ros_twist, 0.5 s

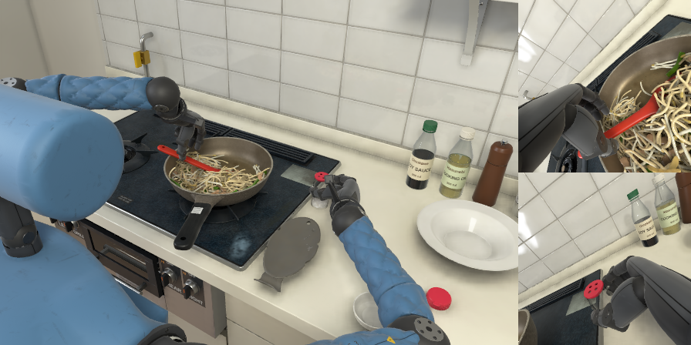R 749 -97 908, 33 86 -39, 93 -36 0, 36, tips 17 19 123, 26 71 125, 6 71 124, -13 41 58. L 637 227 966, -3 16 -99, -98 -21 0, 45, tips 17 -16 124, 26 -77 125, 6 -78 125, -13 -40 67. Camera -61 -439 1523, 70 45 -55, 54 -84 0

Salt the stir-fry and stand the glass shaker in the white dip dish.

right_twist: {linear: {x: -0.023, y: 0.004, z: 0.154}, angular: {x: -0.09, y: -0.19, z: 0.12}}
right_gripper: {position: 0.021}
right_thumb: {thumb_x: 0.000, thumb_y: 0.000, thumb_z: 0.000}
right_index: {index_x: 0.000, index_y: 0.000, index_z: 0.000}
right_middle: {middle_x: 0.000, middle_y: 0.000, middle_z: 0.000}
right_ring: {ring_x: 0.000, ring_y: 0.000, ring_z: 0.000}
left_twist: {linear: {x: -0.010, y: 0.023, z: -0.039}, angular: {x: 0.00, y: 0.00, z: 0.00}}
left_gripper: {position: 0.026}
left_thumb: {thumb_x: 0.000, thumb_y: -0.012, thumb_z: 0.000}
left_index: {index_x: -0.001, index_y: 0.016, index_z: 0.000}
left_middle: {middle_x: 0.000, middle_y: 0.016, middle_z: 0.000}
left_ring: {ring_x: 0.000, ring_y: 0.000, ring_z: 0.000}
